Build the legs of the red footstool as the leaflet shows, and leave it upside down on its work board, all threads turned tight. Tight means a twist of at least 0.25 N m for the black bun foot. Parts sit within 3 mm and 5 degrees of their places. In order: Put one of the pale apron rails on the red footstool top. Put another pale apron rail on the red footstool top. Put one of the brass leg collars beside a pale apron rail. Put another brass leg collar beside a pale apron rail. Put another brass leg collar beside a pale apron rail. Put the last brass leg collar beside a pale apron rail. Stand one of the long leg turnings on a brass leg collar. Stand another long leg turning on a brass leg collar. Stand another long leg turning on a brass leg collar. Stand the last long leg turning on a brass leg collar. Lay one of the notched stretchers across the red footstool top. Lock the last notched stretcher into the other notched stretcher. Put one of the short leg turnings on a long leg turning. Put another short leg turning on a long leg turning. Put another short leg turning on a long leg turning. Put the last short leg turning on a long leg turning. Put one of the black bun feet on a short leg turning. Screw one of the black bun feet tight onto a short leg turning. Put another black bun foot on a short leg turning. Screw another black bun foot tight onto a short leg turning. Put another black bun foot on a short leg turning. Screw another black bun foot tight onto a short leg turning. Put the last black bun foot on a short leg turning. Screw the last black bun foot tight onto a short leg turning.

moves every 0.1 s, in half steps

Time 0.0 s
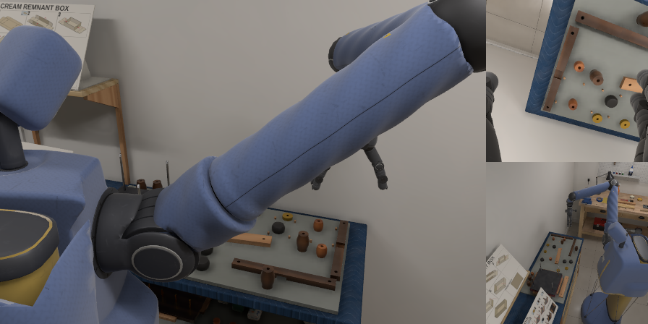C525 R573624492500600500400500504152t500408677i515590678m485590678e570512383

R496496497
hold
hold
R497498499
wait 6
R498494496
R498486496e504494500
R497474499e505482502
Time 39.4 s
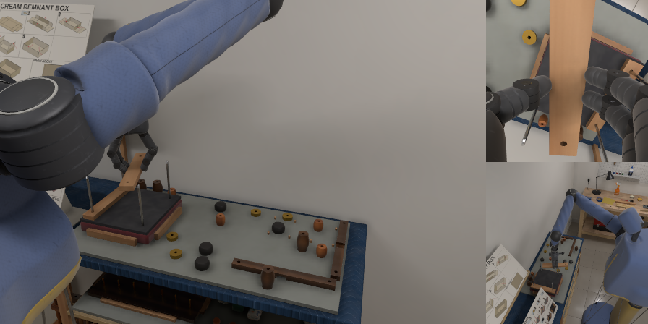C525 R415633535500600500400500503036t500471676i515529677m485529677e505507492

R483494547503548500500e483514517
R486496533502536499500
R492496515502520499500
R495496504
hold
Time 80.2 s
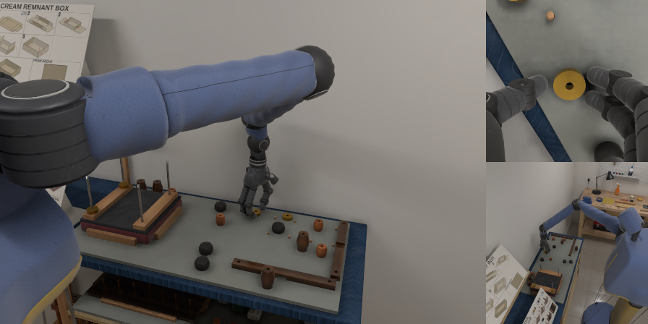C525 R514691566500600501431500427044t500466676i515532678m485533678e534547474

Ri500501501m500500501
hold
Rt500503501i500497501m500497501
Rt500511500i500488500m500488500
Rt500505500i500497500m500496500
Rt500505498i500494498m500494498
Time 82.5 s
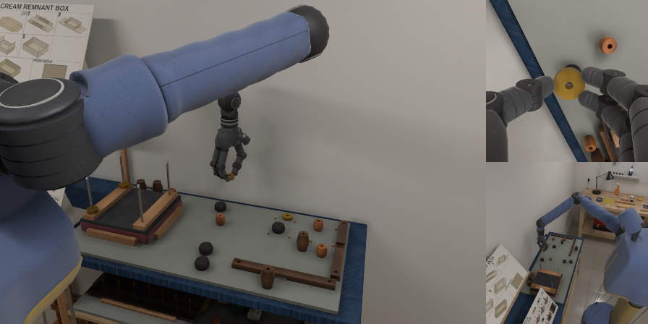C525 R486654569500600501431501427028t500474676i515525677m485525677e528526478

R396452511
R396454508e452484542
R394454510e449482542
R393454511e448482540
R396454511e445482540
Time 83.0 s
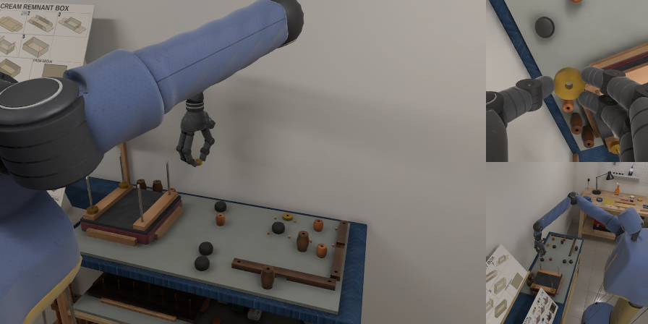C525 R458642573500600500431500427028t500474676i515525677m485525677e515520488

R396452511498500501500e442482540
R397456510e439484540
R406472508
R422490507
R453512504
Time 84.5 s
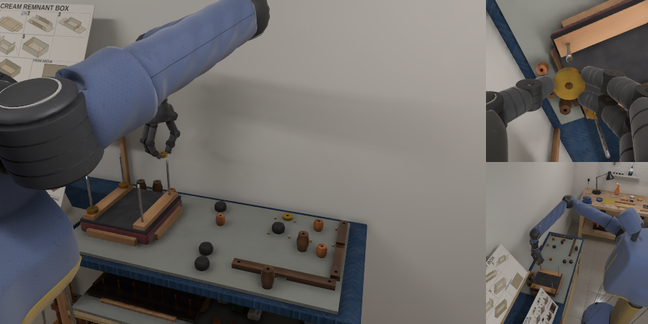C525 R429638576499600500431499427028t500474676i515525677m485525677e499518500

hold
R499498496
R502498493502500499500
R505498490
R505498490502500499500
R505500490503500497500
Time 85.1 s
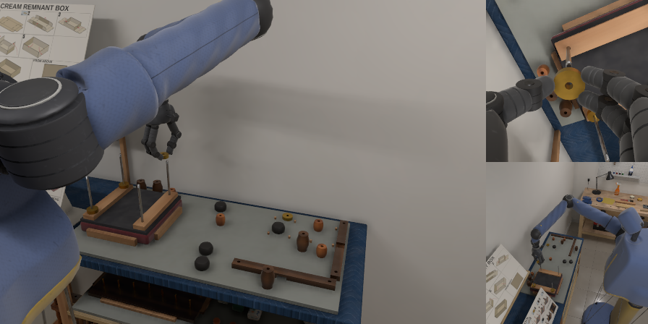C525 R431638574500600501431501427028t500474676i515525677m485525677e501518498

R506500492
R505498490500500497500
R505498490500500497500
R503500492
R503500492502500499500
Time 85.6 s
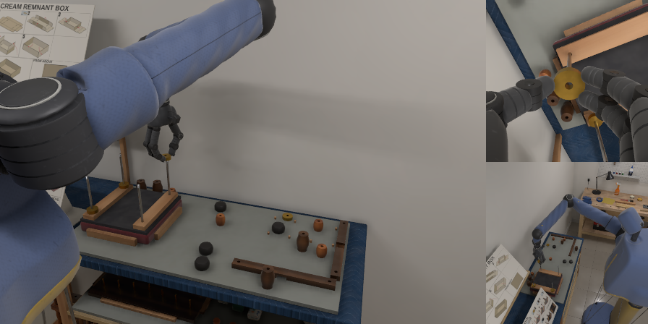C525 R433639573502600502431503427028t500474676i515525677m485525677e502518497

R503502492
R502504493502500499500
R499508496
R497508497
R496508498
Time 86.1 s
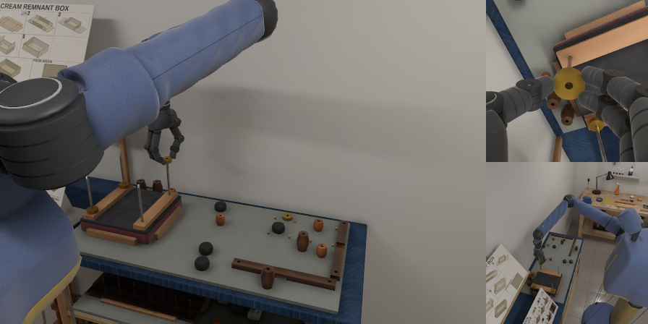C525 R434642572503600503431504427028t500474676i515525677m485525677e503519497

R496508498
R497508497
R497508497t500510497i500492498m500494499e497504503
R497506497
hold
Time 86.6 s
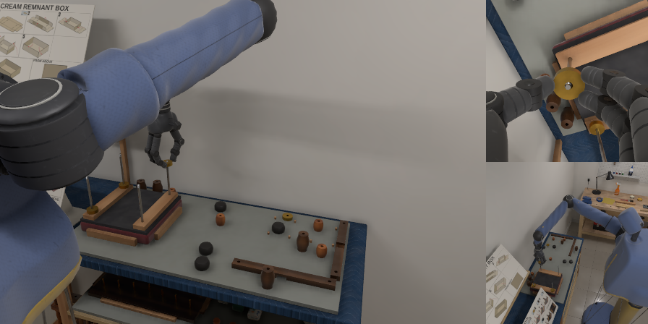C525 R434644571503600503431504427028t500474676i515525677m485525677e503520497

hold
R496496498
hold
R497502500498500501500
R498514501495500504500
R500532500494500505500
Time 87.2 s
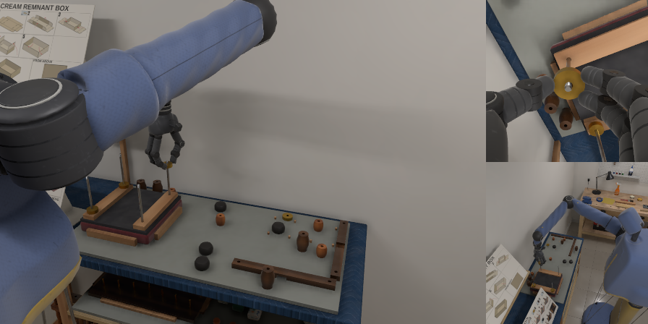C525 R434647572501600500431501427028t500474676i515525677m485525678e503522498

R499548498
R497558500
R496566498
R497564497
R497560497e497538508
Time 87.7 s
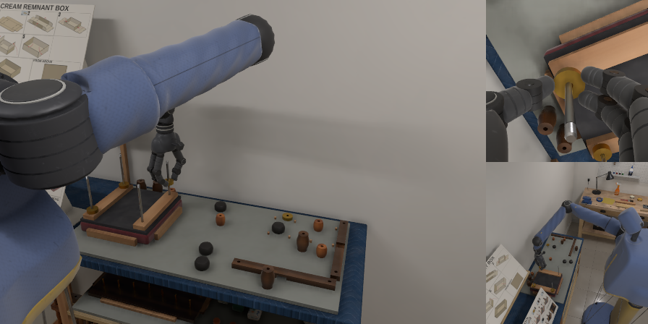C525 R434665572500600499431499427028t500474676i515525678m485525678e502533500

R497546497
R496530498
R497516497t500505499i500496499m500497499
R497506497t500501500i500500501m500500501
Rt500499500i500502500m500502500
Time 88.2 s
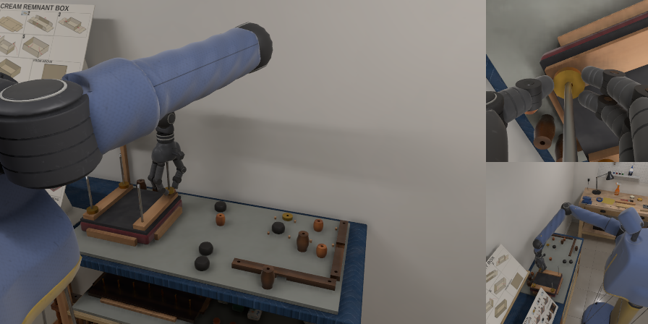C525 R434671572500600500431500427030t500473676i515526678m485525678e502538502

Rt500498500i500503500m500503500
Rt500496499i500504499m500504499
Rt500495500i500505500m500505500
Rt500495500i500504500m500505500
Rt500497501
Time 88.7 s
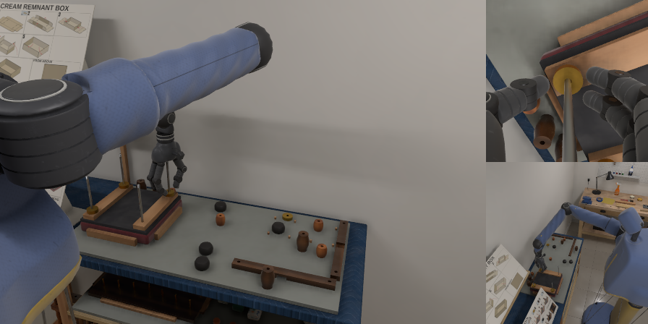C525 R434671572500600500431500427041t500468676i515531678m485531678e502538502

R499488498
R499470498
R497444500
R497416500
R497394500e502436487
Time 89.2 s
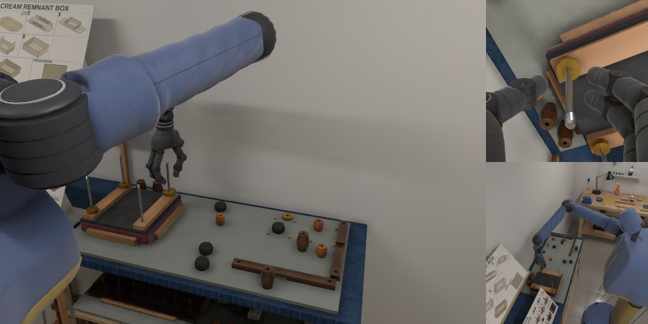C525 R434657572500600500431500427043t500466677i515532678m485532678e503532500

R497384497e503432485
R511390498500508500500e510438478
R539406493500522500500e523448469
R567446489497536500500e535456461
R593498485497550500500e547488462
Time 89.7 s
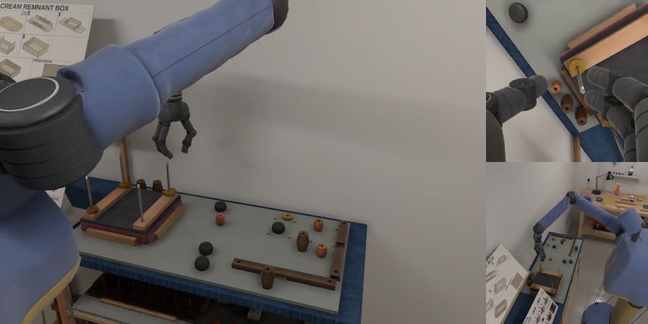C525 R445635570500600500418500443043t500466677i515532678m485532678e509514491

R605532483500558500500e561526460
R607544483500560500500e565544459
R605544483500560500500e561544458
R602542483500558497500
R602542480500558497500
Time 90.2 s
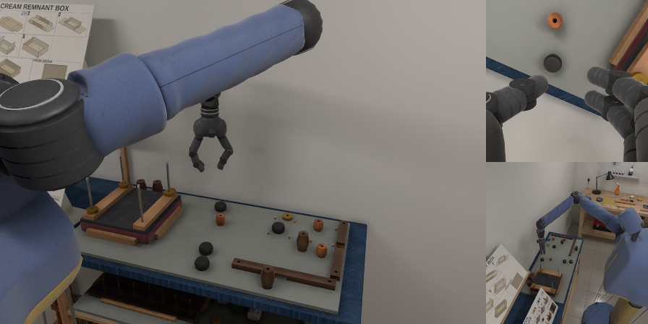C525 R476648566499600500400499497043t500466677i515532678m485532678e526523479

R603540482502558499500
R606542482502558499500e545546461
R606542482502558499500e539542463
R605544483502558499500e537542463
R605542483502558499500e534540463
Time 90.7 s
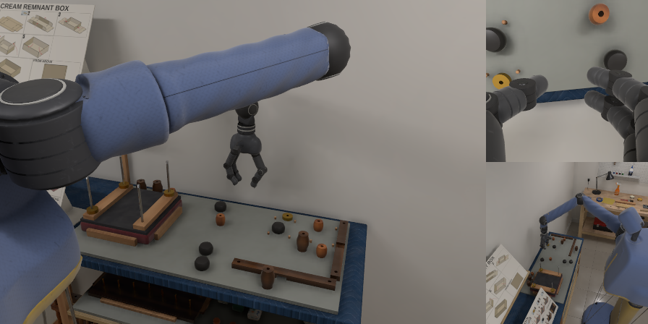C525 R506660561499600500414499552043t500466677i515532678m485532678e539534467

R603542482499558498500
R603540482499558498500
R599540483502558499500
R593536485503552497500e517534477
R576528487500542497500e512526484
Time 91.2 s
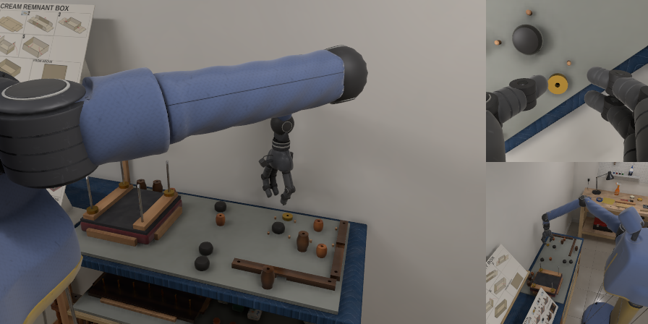C525 R534672557500600500453500588043t500466677i515532678m485532678e547544457

R549518492502530499500e505522493
R526510493502516499500e502520496
R509498498502506499500
hold
hold
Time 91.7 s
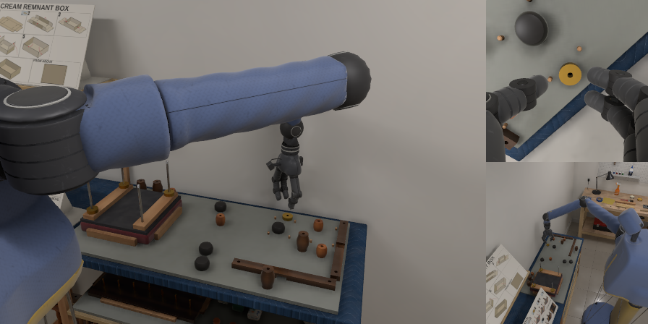C525 R540674556500600501463499593043t500466677i515532678m485532678e548547455

hold
R504498505499510498500e493502517
R508500509500522500500
R506512510500524500500
R505526506500520500500
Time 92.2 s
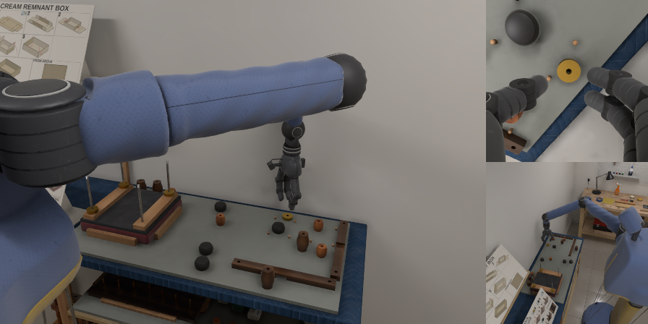C525 R542677558500600500476500597043t500466677i515532678m485532678e547548457

R501536504502510499500
R500548500
R496548495
R496540498e491528514
R496526498e491516514
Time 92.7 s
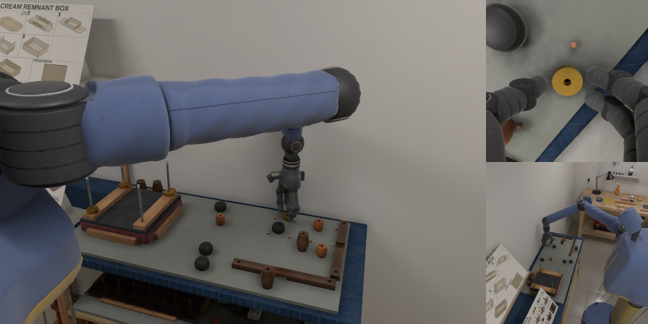C525 R542690559500600500479500598043t500466677i515532678m485532678e546555460

R497514497
R497504500
hold
hold
Rt500508500i500492500m500492500
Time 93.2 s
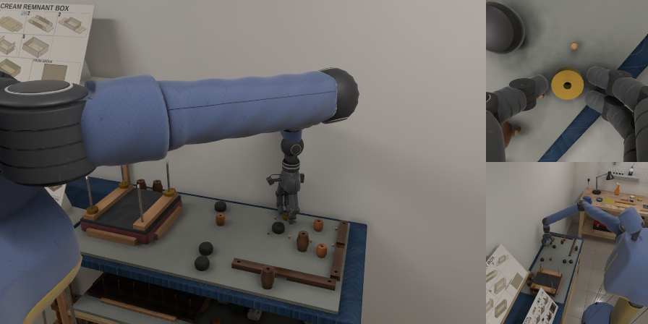C525 R542691559500600500479500598043t500466677i515532678m485532678e545556460

Rt500512500i500489500m500489500
Rt500505499i500498500m500497500
Rt500507498i500498499m500498499
R497500500t500510496i500495498m500496498
Rt500513496i500492498m500493498
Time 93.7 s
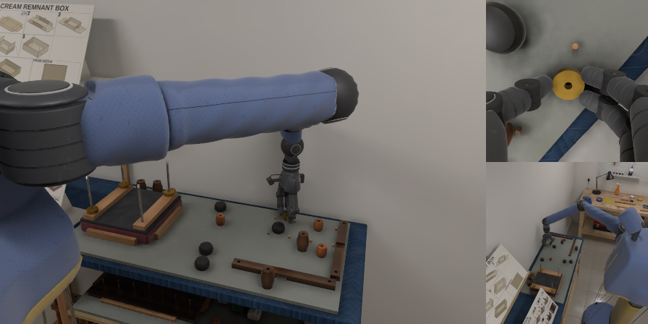C525 R542691558500600500479500598029t500473676i515525677m485525677e545556460

hold
Rm500493498
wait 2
R494480500
R487460498
R462444490
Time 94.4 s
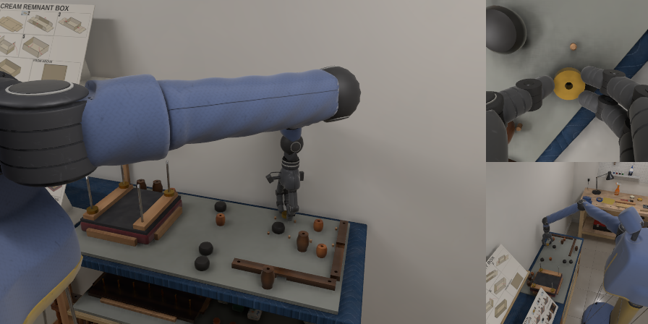C525 R541687559500600501479499598028t500474676i515525677m485525677e546554459

R435440480500498500500
R411444474500496500500
R396450471498496501500e502476499
R392456470498496501500i500492497e494478505
R390456474498496501500e495482510
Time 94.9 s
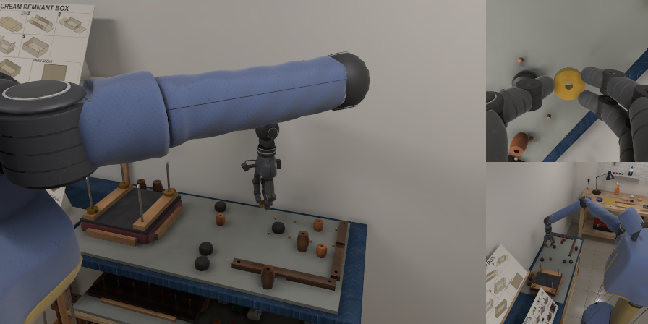C525 R517674552500600501476499597028t500474676i515525677m485525677e548547456

R390456471498494501500e492484512
R391454472
R392460470498496501500
R393454471498496501500
R393456471498494501500e480482528
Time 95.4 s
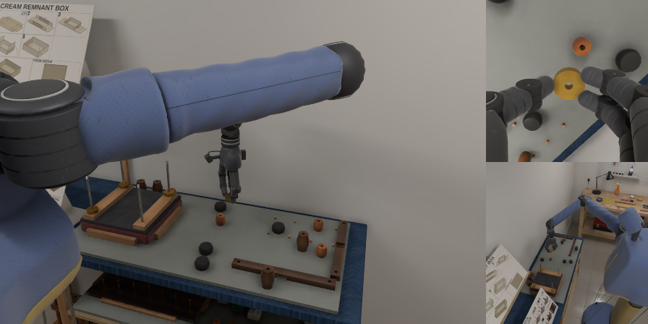C525 R488662544500600501472499596028t500474676i515525677m485524677e546542459

R390454471e475476532
R390454471498496501500
R390456471498494501500
R393454471
R393456471498496501500e460478545
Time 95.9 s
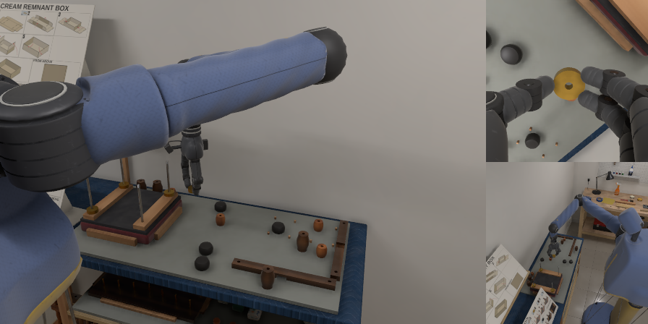C525 R458651536500600502468499595028t500474676i515525677m485524677e537536469

R391456472498494501500e458476547
R393456474e456474546
R400460473498496501500e446442544
R412464475e439408537
R435470483500498500500e453430525
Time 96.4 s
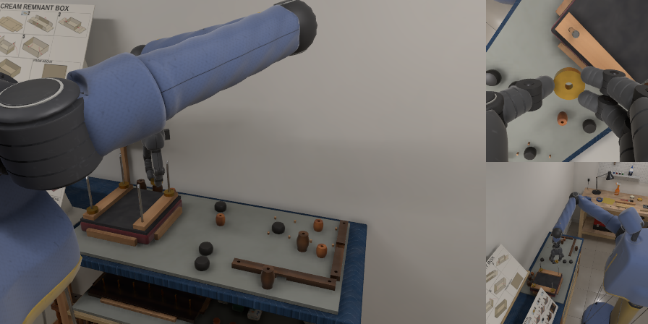C525 R431640529500600501464499593028t500474676i515525677m485524677e522521483

R458480489500498500500e475474514
R481490493e495498504
Re506504498
R499498498498500501500
R496498498
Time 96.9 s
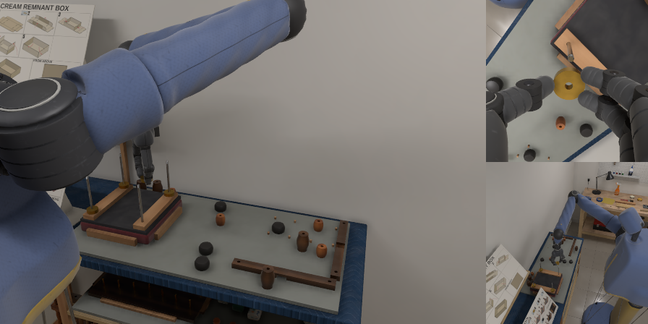C525 R426638528499600501463499593028t500474676i515525677m485524677e518517485

hold
hold
hold
R496498498e503496497
R492498497e493486501
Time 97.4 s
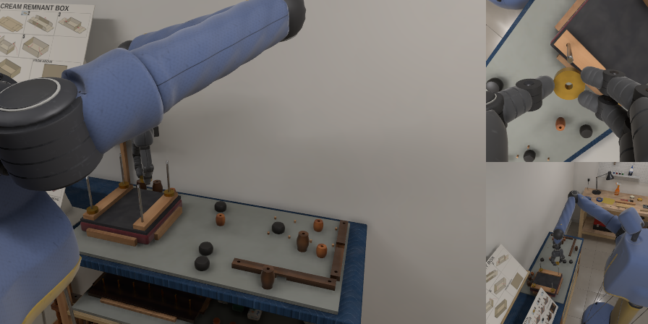C525 R425638528499600501463499593028t500474676i515525677m485524677e518516485

R488498495499500498500e484478506
R488498495e485478505
R488498495e487482503
R489498496497500500500e491494505
R489498496e492504507
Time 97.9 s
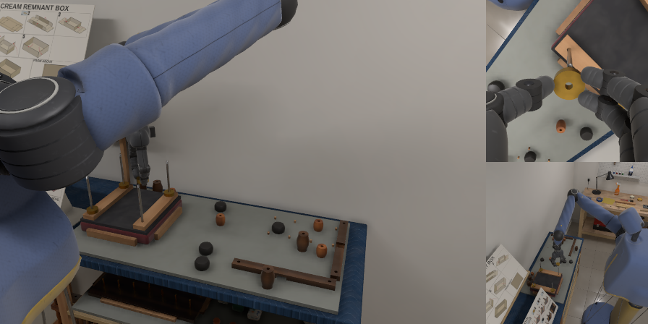C525 R423638527500600500463500593028t500474676i515525677m485524677e513511487

R489498496499500498500
R488498495499500498500
R485498495
R486500496499500498500
R489502496
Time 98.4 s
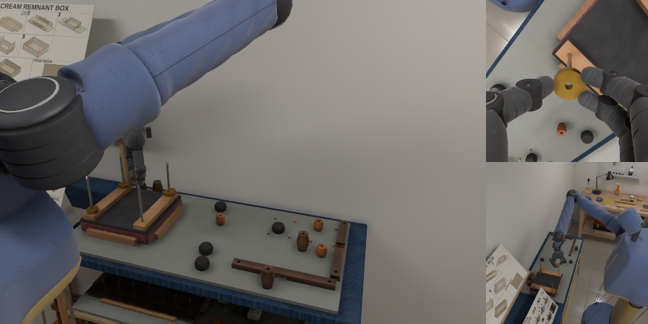C525 R420639526501600498463502593028t500474676i515525677m485524677e510511490

R492504497
R495506497
R497506497
R497506500
R497508500
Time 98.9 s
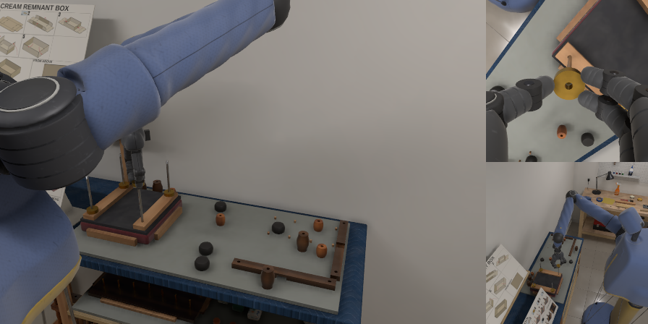C525 R419641526501600498463503593028t500474676i515525677m485524677e509513491

R496508498
R496508498
R497506500
R497504500
hold
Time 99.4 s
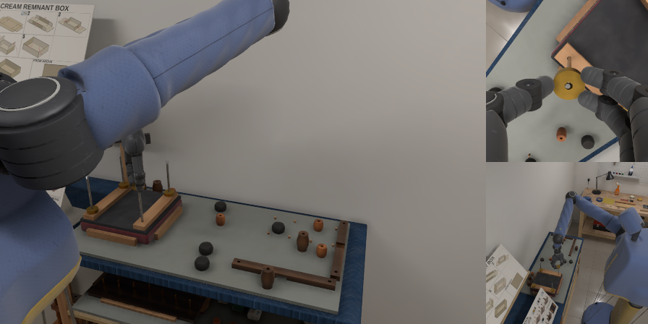C525 R419644526501600497463503593028t500474676i515525677m485524677e509515491

hold
hold
R497510497504500502500
R498524494505500503500
R499540496505500503500
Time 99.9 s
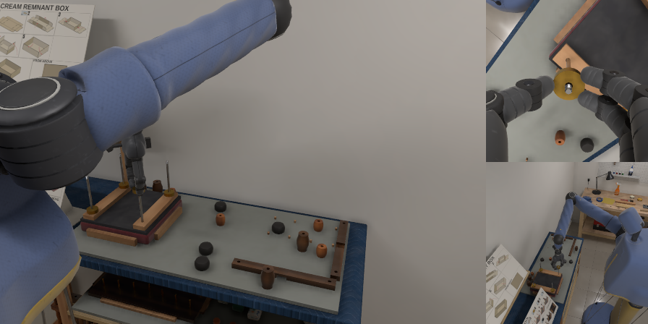C525 R419648526500600500463500593028t500474676i515524677m485524677e511517491

R497554497e504540507
R497564497e498544513
R496566498e496552514
R497564497e501548510
R497556497
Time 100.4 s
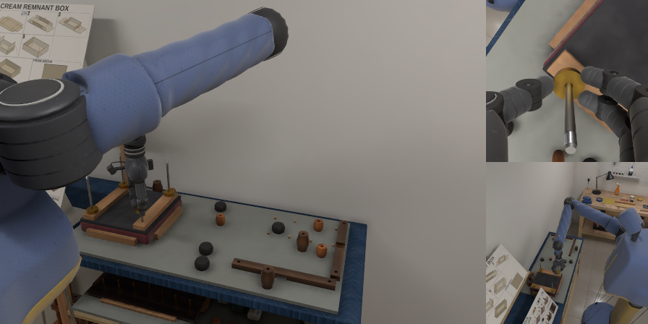C525 R419666526499600501463499593028t500474676i515524677m485524677e510529495

R497538497
R497522497t500507498i500494499m500495499
R496510498t500502500i500498500m500498500
Rt500499500i500501500m500501500
Rt500498500i500502500m500502500
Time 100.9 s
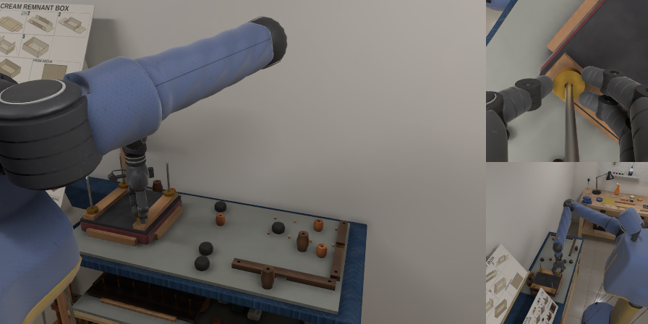C525 R419671526499600501463499593031t500472676i515526677m485526677e510534496

R497498497t500497500i500503500m500503500
Rt500495500i500504500m500505500
Rt500495500i500505500m500505500
R497498500
R497496500
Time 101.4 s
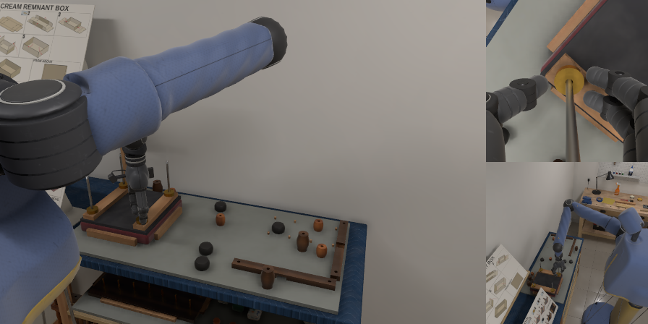C525 R419671526499600501463499593042t500467676i515531677m485531677e510534496

R497480500i500502501m500501501
R499462498
R497436497e505456488
R497414500e508442482
R497398500e509434477
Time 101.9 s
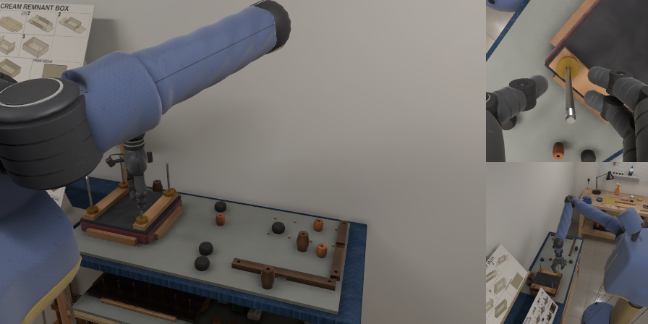C525 R419656526499600501463498593043t500467676i515533678m485532678e511525493

R497392505t500499500i500501500m500501500e509430474
R497394521499498498500e500432479
R497404542499496498500t500499500e491442487
R496438572499494498500m500501500e479464503
R493472596500494500500e469490519
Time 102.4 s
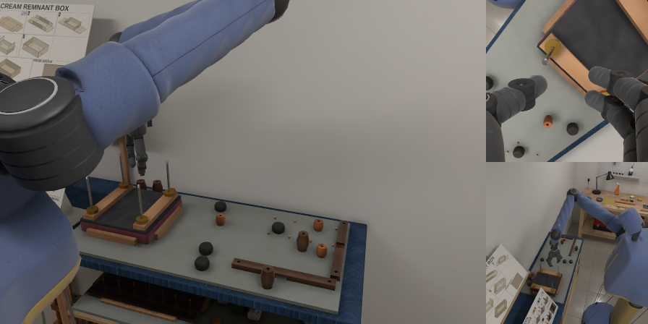C525 R419633535499600501460499592045t500466676i515534678m485533678e509508489

R494506606500494500500e462514533
R494526606500494500500e458526540
R496538602502492499500e452532542
R497540600503492497500e449532542
R496538602502494499500e446534542
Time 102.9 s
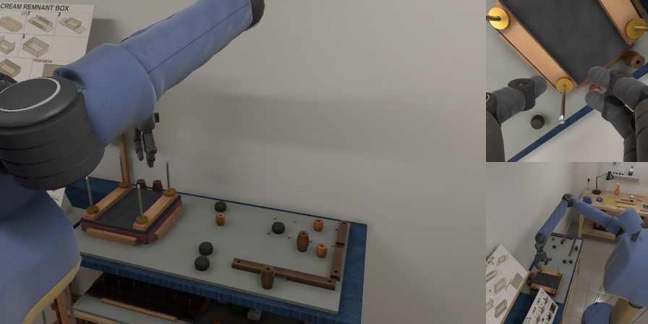C525 R418641567500600499454500589046t500465676i515534678m485533678e496513500

R494538600503494500500
R494542600504492499500
R496546599504492499500e433544542
R496556590503494497500
R496570578503496497500
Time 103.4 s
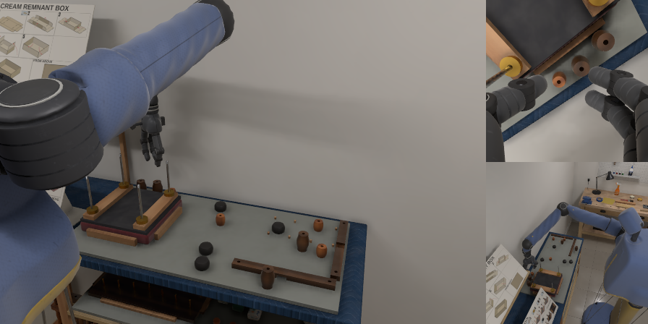C525 R418654594500600499448501586046t500465676i515534678m485533678e478524511

R496578554503496500500
R498578528e467560520
R501562510e479544513
R497540500e492536507
R497520497
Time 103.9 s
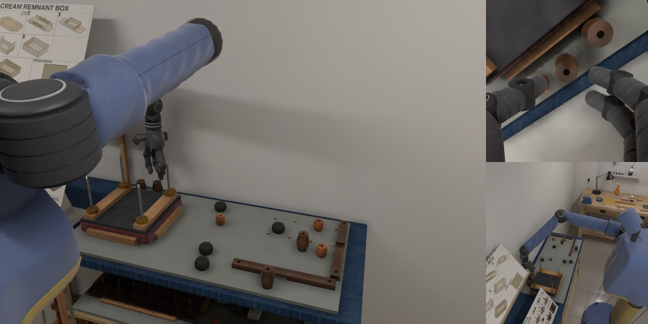C525 R418671600499600500447500585046t500465676i515534678m485533678e470537516

hold
R497500497502500499500
hold
R497500497
R496508495500494500500
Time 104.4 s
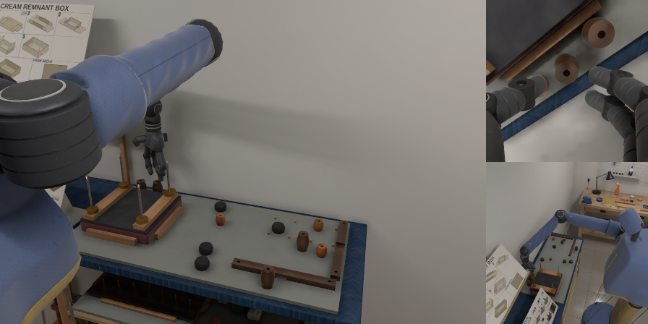C525 R418672600500600500447500585046t500465676i515534678m485533678e470538516

R495522494500486500500
R495538494500488500500
R496546495502492499500
R497542497
R497536497t500504500i500495500m500495500
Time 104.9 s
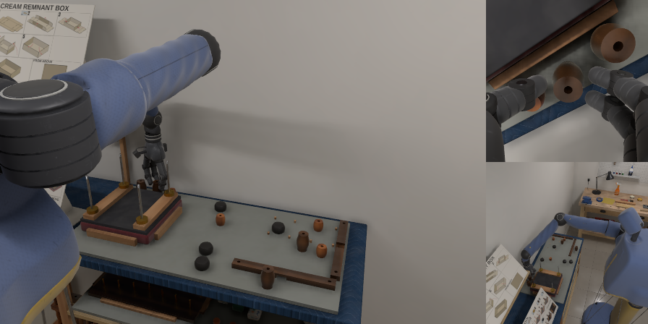C525 R417682600500600501440500580046t500465676i515534678m485533678e469544517

R497524497t500511500i500488500m500488500e488520505
R497514497t500501500i500498500m500498500
Rt500505499i500496499m500495499
R497502497t500501500m500498499
Rt500506499i500494499m500494499
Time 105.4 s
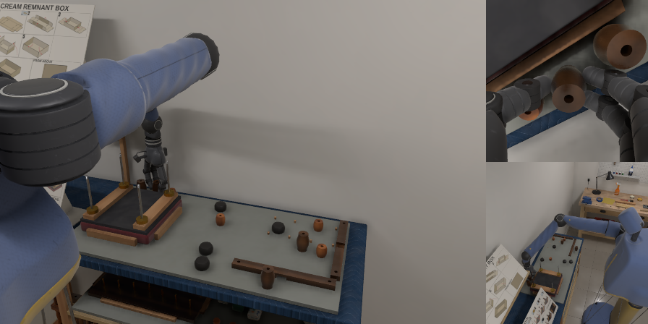C525 R417686599500600501440500580032t500472676i515527678m485526678e468546517

Rt500509498i500492498m500492498
Rt500511497i500491498m500491498
hold
R497494500t500511497i500491498m500492498
R497482500
R497464497
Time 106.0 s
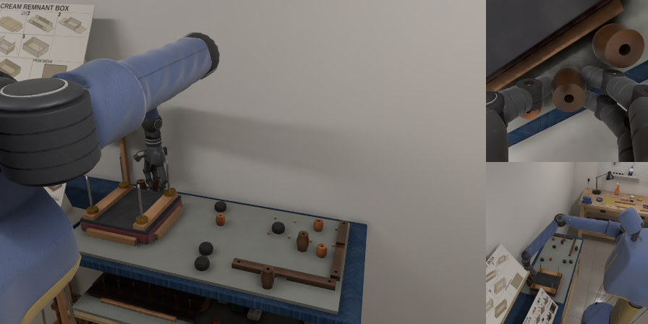C525 R417685600500600501440499580028t500474676i515525678m485524678e468546517

R497438497
R496418498
R488404495e502442493
R478398490e496438493
R466396485e489438494
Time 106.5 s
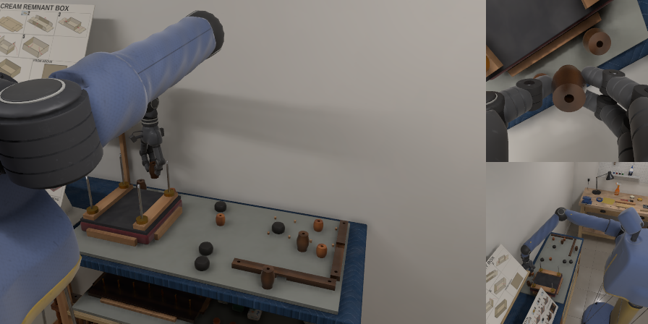C525 R415663598500600502440499580028t500474676i515525678m485524678e471531515

R455400481498500501500e485442495
R445408476
R440418473
R438430474
R442444476
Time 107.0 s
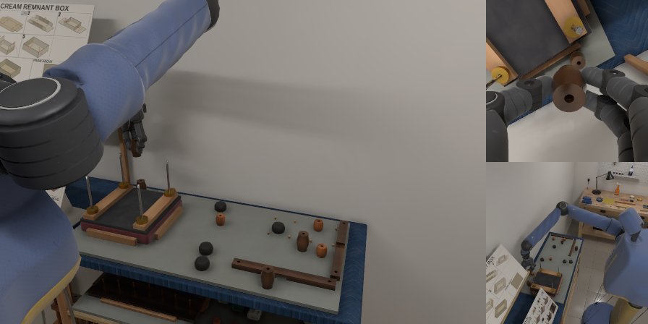C525 R401639592500600502440498580028t500474676i515525678m485524678e468516513

R453462480498500501500
R468474485
R485486492
hold
hold
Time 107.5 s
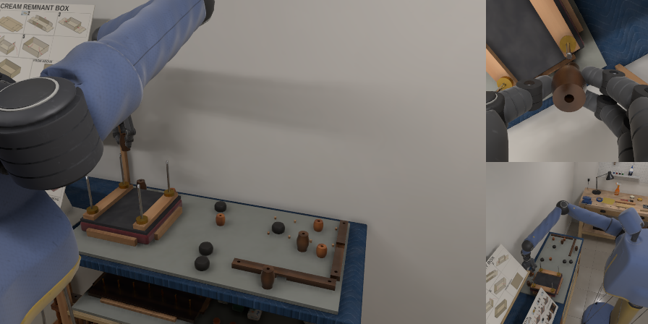C525 R394633589499600501440499580028t500474676i515525678m485524678e466513512

R496498498
R492498497
R489500494499500498500e481500506
R488500492
R488498492499500498500
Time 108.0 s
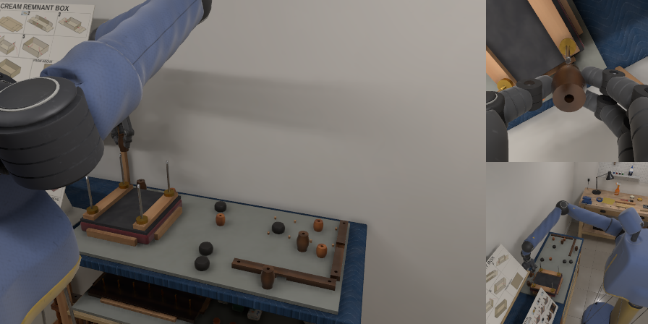C525 R392634588499600500440499580028t500474676i515525678m485524678e464512513

R489500491497500497500
R489500494
R489500494499500498500
R488500492499500498500
R488502492499500498500
